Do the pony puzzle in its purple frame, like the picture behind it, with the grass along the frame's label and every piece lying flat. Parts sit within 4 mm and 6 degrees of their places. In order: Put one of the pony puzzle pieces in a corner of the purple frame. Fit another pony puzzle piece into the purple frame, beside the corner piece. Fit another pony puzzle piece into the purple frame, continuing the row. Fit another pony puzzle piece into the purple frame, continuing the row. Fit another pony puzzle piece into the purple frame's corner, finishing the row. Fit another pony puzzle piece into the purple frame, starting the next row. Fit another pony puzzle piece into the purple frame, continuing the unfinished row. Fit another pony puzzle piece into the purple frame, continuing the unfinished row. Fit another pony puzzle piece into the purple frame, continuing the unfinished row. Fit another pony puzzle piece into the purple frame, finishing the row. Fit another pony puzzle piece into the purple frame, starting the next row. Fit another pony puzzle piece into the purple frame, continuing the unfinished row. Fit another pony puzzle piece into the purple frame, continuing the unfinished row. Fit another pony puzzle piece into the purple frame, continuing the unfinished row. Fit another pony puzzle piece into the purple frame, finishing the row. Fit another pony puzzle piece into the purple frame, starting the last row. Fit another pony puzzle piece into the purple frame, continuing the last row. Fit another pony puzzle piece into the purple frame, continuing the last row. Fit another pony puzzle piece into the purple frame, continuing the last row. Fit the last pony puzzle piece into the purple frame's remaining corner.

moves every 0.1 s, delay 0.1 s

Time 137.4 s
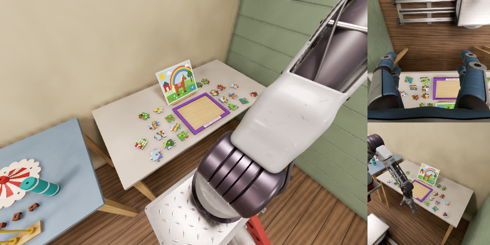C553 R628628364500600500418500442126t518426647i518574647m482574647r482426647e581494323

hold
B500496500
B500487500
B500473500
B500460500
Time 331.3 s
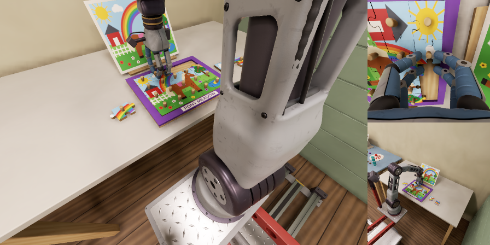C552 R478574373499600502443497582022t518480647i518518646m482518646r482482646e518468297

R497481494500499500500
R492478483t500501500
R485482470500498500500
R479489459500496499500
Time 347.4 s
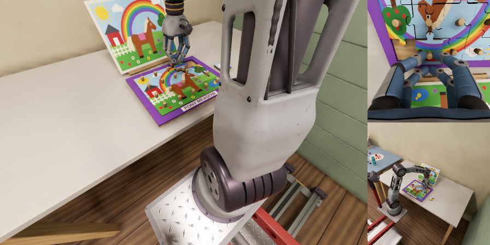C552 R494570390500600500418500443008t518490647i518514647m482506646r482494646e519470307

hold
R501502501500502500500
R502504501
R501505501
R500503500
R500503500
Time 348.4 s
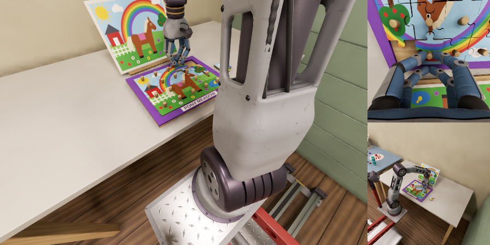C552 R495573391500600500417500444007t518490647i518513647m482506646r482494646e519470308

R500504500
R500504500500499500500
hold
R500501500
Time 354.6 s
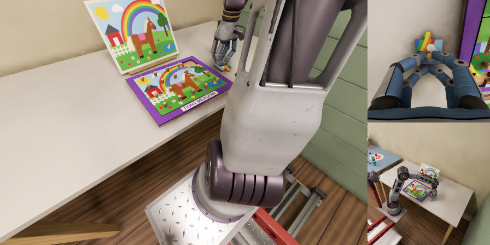C552 R543576397500600500414500450008t519489646i518512646m482505646r482493646e533471313

R499483500499502499500
R493474501499512499500
R487471502500524500500
R480476502500534500500
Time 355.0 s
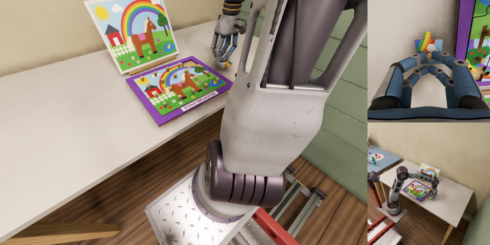C552 R542570397501600499411500455008t519489646i518513646m482505646r482493646e532471311

R477486502500540500500
R475494501500542500500
R476497500500542501500
R475499499500542501500
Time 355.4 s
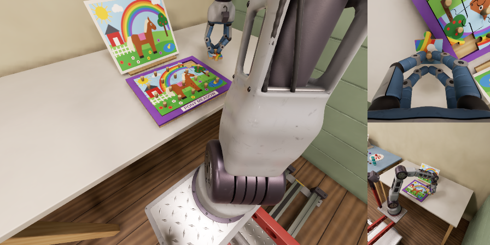C552 R533563398501600500400501507008t519489646i518513646m482505646r482493646e530470309

R474500499500542500500
R471501498500542500500
R469503497500539501500
R472508497500528501500
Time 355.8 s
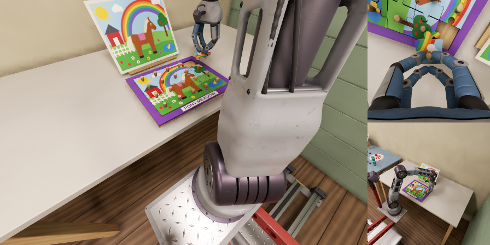C552 R522563398500600499422501562008t519489646i518513646m482505646r482493646e527470309

R478513499500517500500
R488515500
R496514500
R500509500
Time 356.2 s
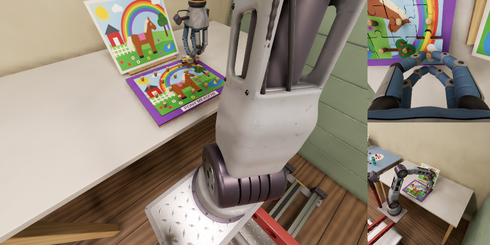C552 R512567397500600499442501582008t519489646i518513646m482505646r482493646e524471310

hold
hold
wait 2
R500502500500501500500
R501504500499502499500
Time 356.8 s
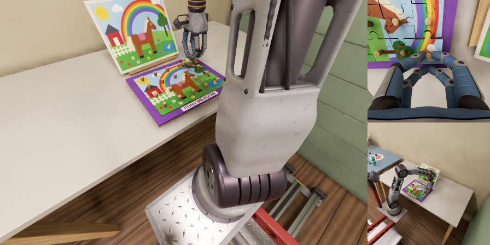C552 R512570397500600499442500582008t519489646i518513646m482505646r482493646e524471311

R501504500
R500503500
R500503499
R500503500
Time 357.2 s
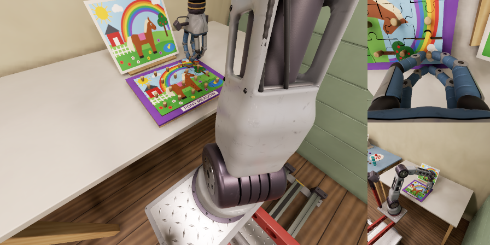C552 R513571397501600499444502583008t519489646i518513646m482505646r482493646e524471312

R500503500
R500504500
R500505500
R500504500
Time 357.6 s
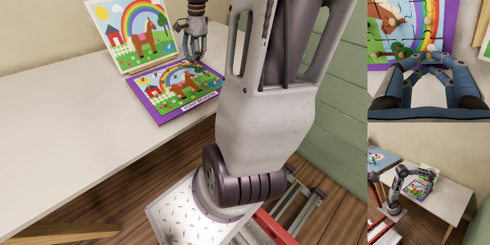C552 R513573397501600499444502583008t519489646i518513646m482505646r482493646e524471312

R500503500
R500502500500499500500
hold
hold
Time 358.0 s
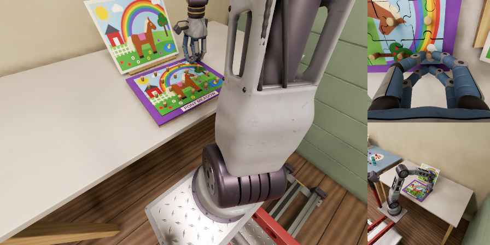C552 R513574397501600499443502582008t519489646i518513646m482505646r482493646e524472313

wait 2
Rt500504499i500495499m500494498r500505498
Rt500501499i500499499m500498499r500502499
Rt500499500i500501500m500501500r500499500
hold
Rt500499500i500501500m500501500r500499500
Rt500499500i500501500m500501500r500499500
Rt500496500i500504500m500503500r500497500
Rt500494500i500508500m500508500r500492500
Ri500509500m500511500r500492500
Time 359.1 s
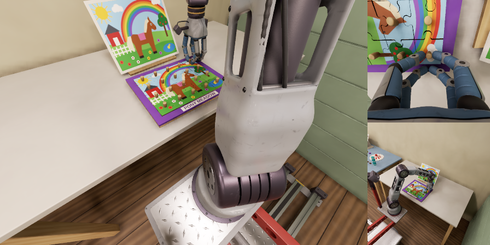C552 R513574397501600498443502582014t519485646i518516646m482508647r482490647e524472313

Rt500498500i500508500r500493500
Ri500506501
hold
R500498500
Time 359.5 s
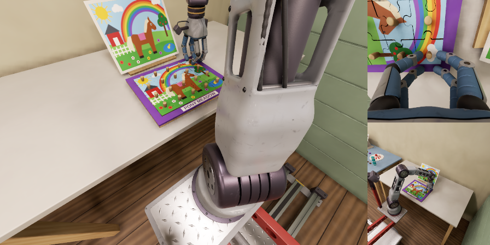C552 R513574397501600499443502582025t519482646i518523646m482518647r482482647e524472313

R500491500i500501501
R500482500t500497500i500502500m500503500r500497500
R501471500t500493500i500504500m500507500r500493500
R502462501t500490500i500507500m500510500r500490500
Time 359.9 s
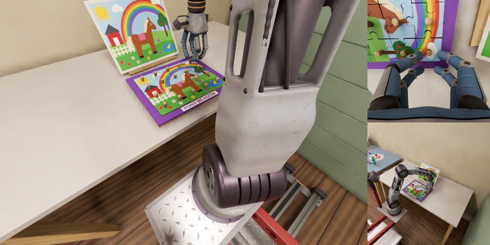C552 R513570397501600499443502582027t519482646i518525647m482518647r482482647e524471311

R506454504t500489500i500509500m500511500r500489500
R510451508501500501500t500491500i500508500m500510500r500491500
R517453513i500504500m500506500r500494500
R522459517i500501500
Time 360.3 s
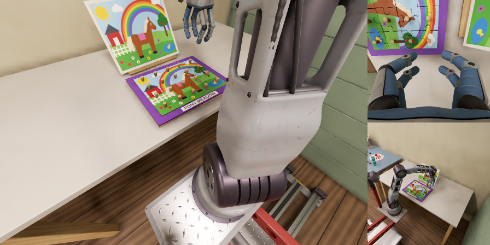C552 R516550399500600500443500582050t519468646i518534647m482531647r482469647e525470307

R528469520i500498500
R530478521
R528487521
R524493519
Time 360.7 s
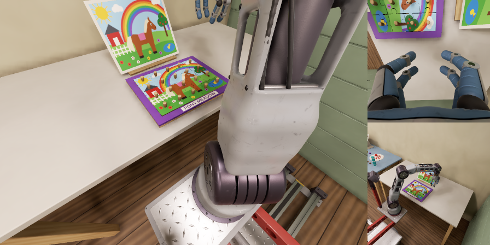C552 R527538407500600500443500582050t519467646i518533647m482533647r482467647e528471312

R520497515
R515499511
R508500506501501500500
hold
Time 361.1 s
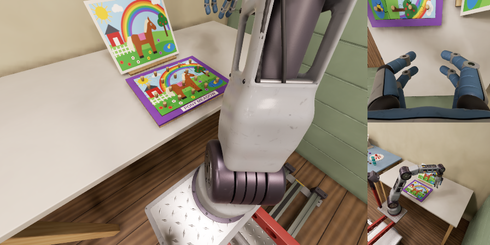C552 R535537413500600500443500582050t519467646i518533647m482533647r482467647e530474318

hold
hold
hold
R500500500
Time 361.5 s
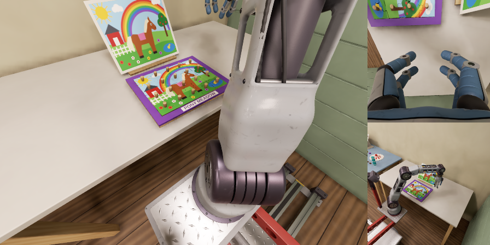C552 R535537413500600500443500583050t519467646i518533647m482533647r482467647e531474319

hold
hold
hold
hold
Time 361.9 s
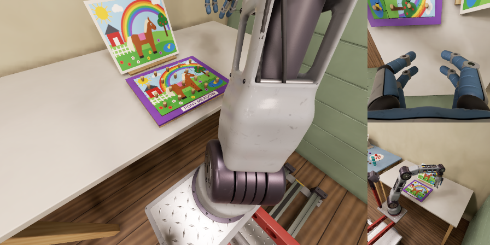C552 R535537413500600500443499582050t519467646i518533647m482533647r482467647e531474318

done
